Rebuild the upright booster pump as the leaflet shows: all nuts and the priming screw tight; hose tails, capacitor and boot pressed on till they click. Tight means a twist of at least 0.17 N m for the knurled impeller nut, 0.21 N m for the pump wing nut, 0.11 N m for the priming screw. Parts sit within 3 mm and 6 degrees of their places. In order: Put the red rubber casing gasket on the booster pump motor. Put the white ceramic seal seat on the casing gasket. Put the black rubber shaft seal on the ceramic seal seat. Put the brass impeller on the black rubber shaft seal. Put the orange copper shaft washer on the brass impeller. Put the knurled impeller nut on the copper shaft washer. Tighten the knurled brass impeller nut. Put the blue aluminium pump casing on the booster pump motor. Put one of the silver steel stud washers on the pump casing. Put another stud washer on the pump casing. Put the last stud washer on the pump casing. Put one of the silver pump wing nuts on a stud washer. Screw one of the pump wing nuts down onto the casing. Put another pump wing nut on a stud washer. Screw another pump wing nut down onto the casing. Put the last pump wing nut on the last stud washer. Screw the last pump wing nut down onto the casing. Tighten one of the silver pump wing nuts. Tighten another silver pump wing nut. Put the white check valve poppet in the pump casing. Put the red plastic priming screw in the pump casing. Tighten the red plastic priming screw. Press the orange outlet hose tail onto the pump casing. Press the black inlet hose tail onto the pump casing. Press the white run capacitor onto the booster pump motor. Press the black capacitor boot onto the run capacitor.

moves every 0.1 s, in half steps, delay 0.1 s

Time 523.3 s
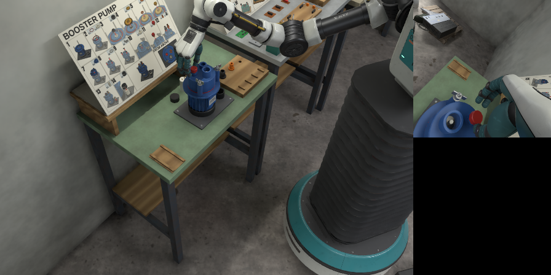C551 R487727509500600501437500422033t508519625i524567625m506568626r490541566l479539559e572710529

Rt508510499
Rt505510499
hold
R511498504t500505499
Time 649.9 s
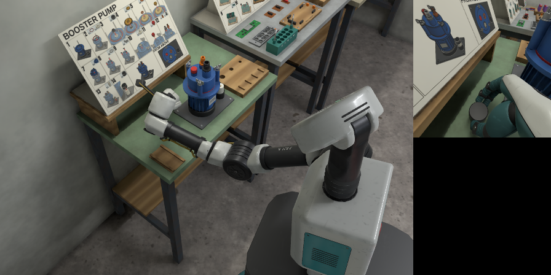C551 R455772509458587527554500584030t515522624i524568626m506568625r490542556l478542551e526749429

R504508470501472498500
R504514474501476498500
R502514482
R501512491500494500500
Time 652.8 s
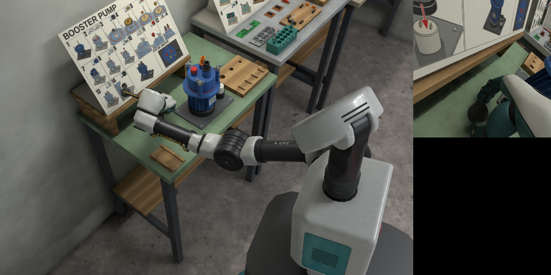C551 R455776502489599504534500594047t515516625i524578626m507578625r490540566l478539559e519737431

hold
Rt500505500i500495500m500495500
R502498497
R502500497t500505500i500494500m500495500
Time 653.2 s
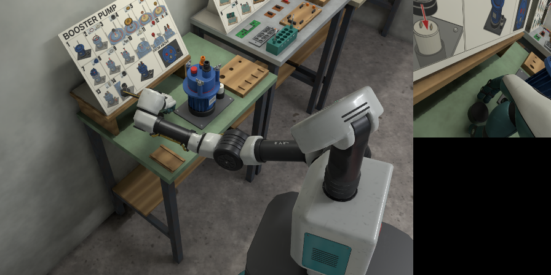C551 R455776502489599504534500594045t515517625i524577626m507577625r490540566l478539559e519737431

Rt500505500i500494500m500495500
Ri500494500m500495500
Rt500505500i500494500m500495500
Rt500500499i500499500m500495500
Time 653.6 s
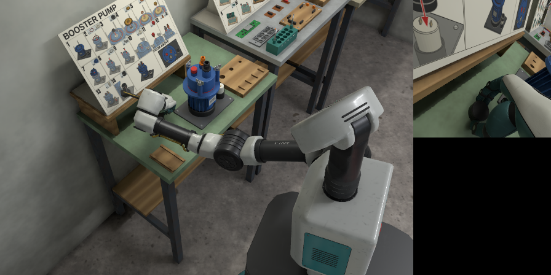C551 R455777502489599504534500594033t515522625i524570626m507570625r490540566l478539559e519737431

Rt500506499i499497499m500498499
Rt501513497i499494498m500497498r500500497l501501498
Rt501519496i499492498m499495498
Rm499494498r500500497l501500497
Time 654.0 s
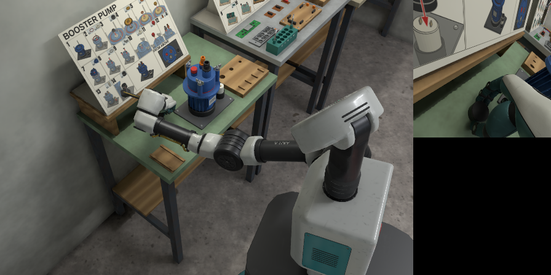C551 R455777502489599504534500594031t515522624i524568626m507568625r490540565l479539559e519737431

R501494498i499491498m500493498r500500497l500500498
R501488498l500500498
R503480499t502516496r500500497l500500498
R506462501503496499500
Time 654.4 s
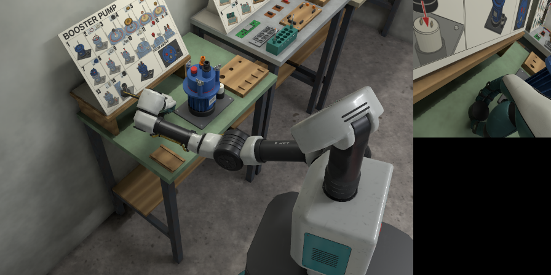C551 R455777502489599504534500594030t515524624i524569626m507568625r490540561l479540556e519737431

R510446506505488496500r500501497l501501498
R513422510510480492500
R518406513514474490500r500501498l500501498
R519394514516470486500
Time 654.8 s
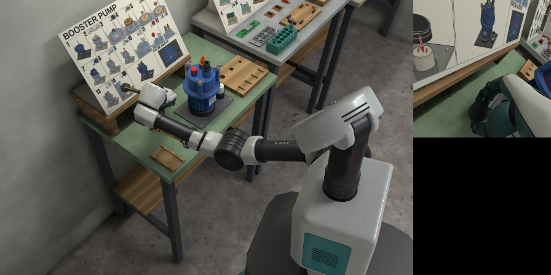C551 R456768503491599506527497596030t515524624i524569626m507568625r490541558l479541553e519738431

R521392515516468486500
R521390515514464485500r500501499l500501499
R524392517514464485500
R528392520509464485500
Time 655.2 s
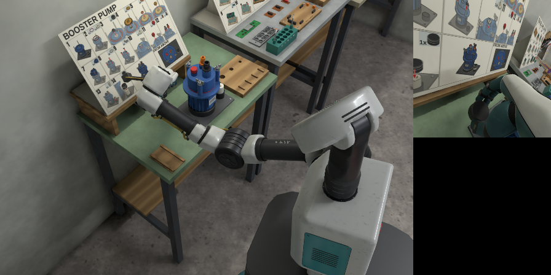C551 R459751507496599514509487599030t515524624i524569626m507568625r490541557l478541552e520737433

R532396520507466485500t503516496r499501499
R536394522503466488500
R542398523501466491500
R549402528496468495500
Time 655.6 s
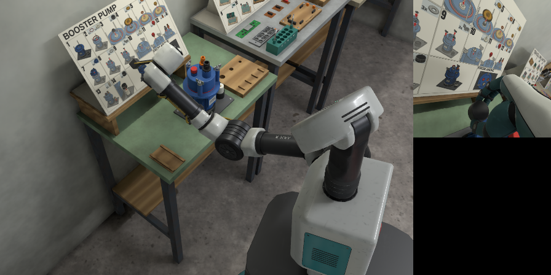C551 R466729512503598520481481596030t516524624i524569626m507568625r490542556l478542551e520733438

R558410531493470496500
R572428540488474497500
R581446548486474501500
R590476553483478504500
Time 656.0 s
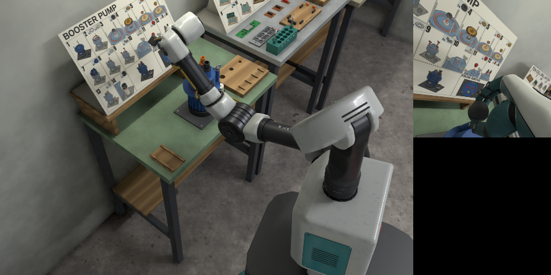C551 R476712518502599516462486591030t516524624i524569626m507568625r490542556l478542551e524725450

R592496557481478507500
R592518557480480509500
R590528556480482509500t500516496i498490497
R589536555482484510500
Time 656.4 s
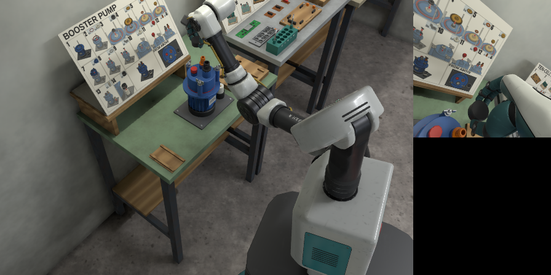C551 R493711529497600504449495586029t516524624i524569626m507568625r490542556l478542551e540724466

R589536555485486509500
R588536552490490508500
R584540550495496504500
R578552541
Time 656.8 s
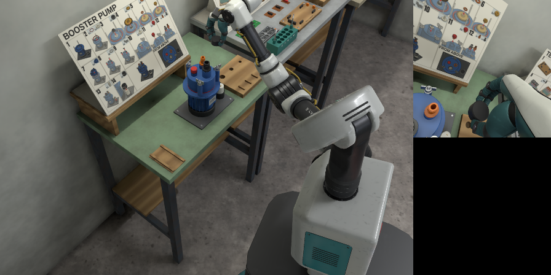C551 R510719539492599493441501581029t515524624i523568625m507568625r490542556l478542551e565724477

R567564529
R542580505
R509586477
R477584453
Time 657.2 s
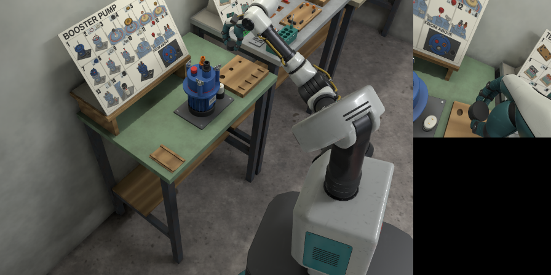C551 R522731546491599493441501581029t515524624i523568625m507568625r490542556l478542551e589724479

R459576442
R452572437
R454570441
R468560457
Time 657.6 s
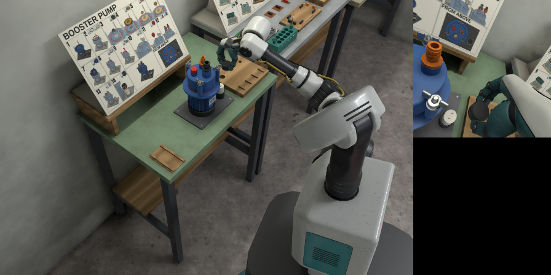C551 R516747536491599493441501581029t515524624i523568625m507568625r490542556l478542551e595731476

R481550474
R493528489
R499510494
hold
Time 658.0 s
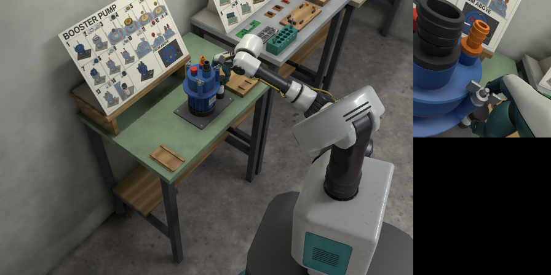C551 R511758530491599493441501581029t515524624i523568625m507568625r490542556l478542551e593739472

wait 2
R501498498t503519495i499489497m499492497
R499502497t503520495m499491497
R500508496
R500510496
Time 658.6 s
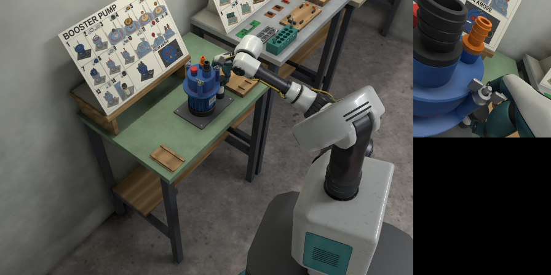C551 R511758530491599493441501581029t516524624i524568625m506568625r490542556l478542551e593740472

R502510497t501520494m500492497
R501508498
R501508498
R499508497
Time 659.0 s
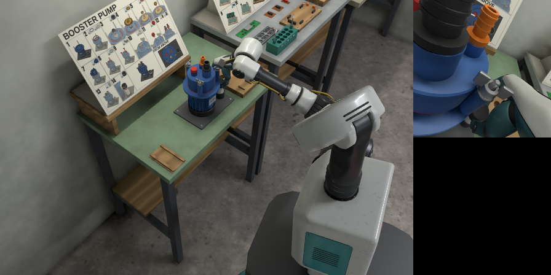C551 R511761530491599493441501581029t516524624i524568625m506567625r490542556l478542551e593741471

R500510496
R501510498
R501510498
R501508498
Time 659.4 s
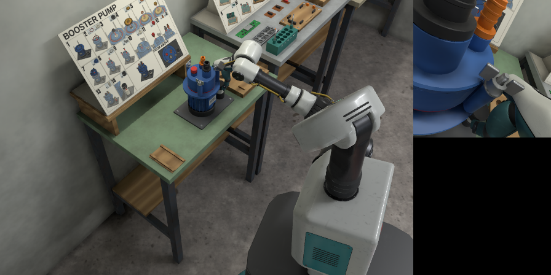C551 R511763530491599493441501581029t515524624i524568625m506567625r490542556l478542551e593742470

R502510497
R501506498
R501498498500500500500
hold
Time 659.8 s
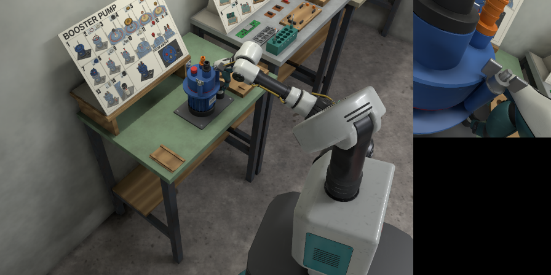C551 R511764530491599493441500581029t515523624i524568625m506567624r490542556l478542551e593742470

R501498498
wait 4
R501494498498500499500
R501492498
R501492498
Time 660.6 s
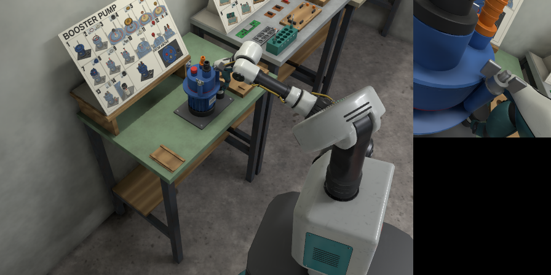C551 R511764530491599493441500581029t515523624i524568625m506567624r490542556l478542551e594742470

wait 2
Rt501516496i499492498m500495498
Rt500505499i500497499m500498499
Rt500499500i500501500m500501500
Rt500497500i500503500m500503500
Rt500495500i500505500m500505500
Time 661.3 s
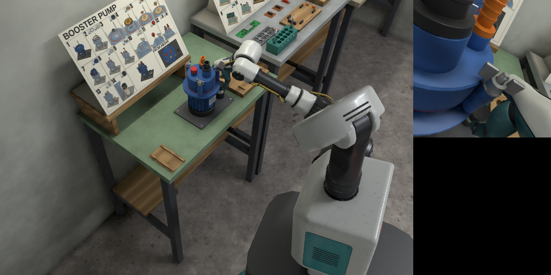C551 R511763530491599492441501581032t515521624i524569625m506569625r490542556l478542551e593742470

Rt500494500i500508500m500508500r500500503l501498503
Rt500496500i500506500r500499504l500499503
Rr500498507l500498505
R499492497r500500504l500499503
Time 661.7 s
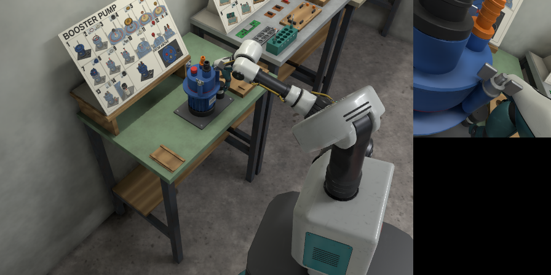C551 R511763530491599492441501581046t515516624i524577625m506576625r490542560l478541554e593741470

R501474498r500501503l500500503
R504452500r500500502l501500502
R517430515r500500502
R530422528
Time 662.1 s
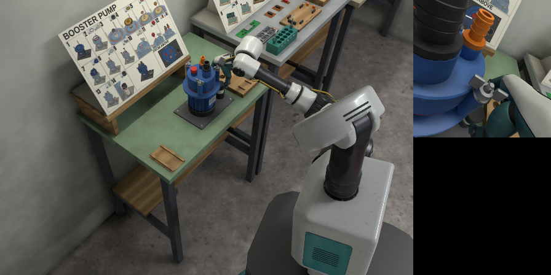C551 R512759531491599492441501581046t515516624i524577625m506577625r490542564l478540558e593740471

R536428534r500499501l500500501
R533444530r500499501
R520468517
R507484507
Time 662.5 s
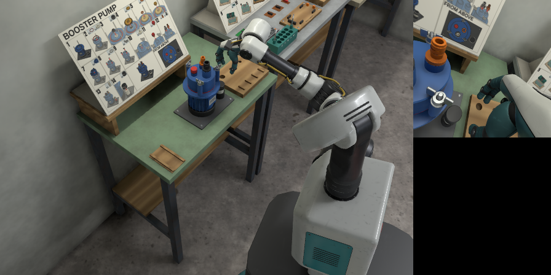C551 R518746537491599492441501581046t515516624i524577625m506577625r490540565l478540559e597730476

Rl501499501
hold
hold
hold
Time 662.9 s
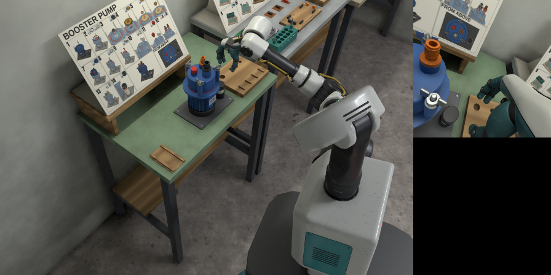C551 R518745538491599492441501581046t515516624i524577625m506577625r490540566l479539560e597729477

hold
hold
hold
hold
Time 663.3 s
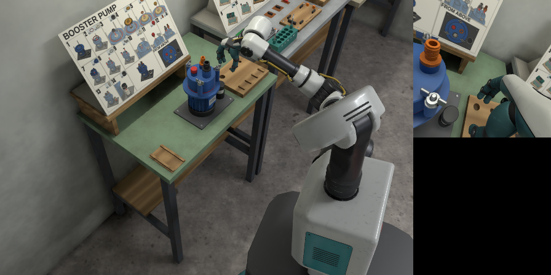C551 R518745538491599492441501581046t515516624i524577625m506577625r490540566l479539560e597729477

hold
hold
hold
hold
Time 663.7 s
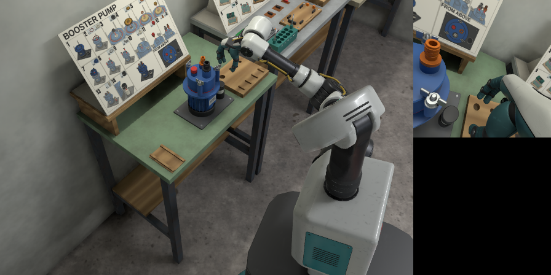C551 R518746538491599492441501581046t515516624i524577625m506577625r490540566l479539560e597729477

done
